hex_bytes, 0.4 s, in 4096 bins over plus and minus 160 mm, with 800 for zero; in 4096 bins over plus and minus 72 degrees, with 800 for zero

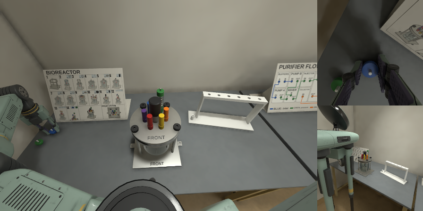R -583 545 367, 1 100 0, 81 -1 59, 30. Base. Head -21 45. Camera 1351, 0 70 71, 100 0 0

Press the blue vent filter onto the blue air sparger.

7A786669C8008007DDFFF800800800800800
